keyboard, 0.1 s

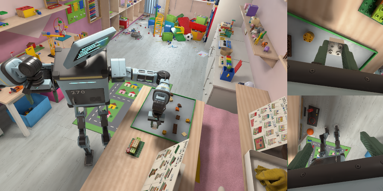R -467 656 674, 0 100 0, -98 0 -19, 110. L 153 974 805, -1 100 1, -99 -1 14, 31. Base. Camera 1081, 5 65 76, 100 -8 0

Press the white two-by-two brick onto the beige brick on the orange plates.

L> a18 r1 s16 e2 x30
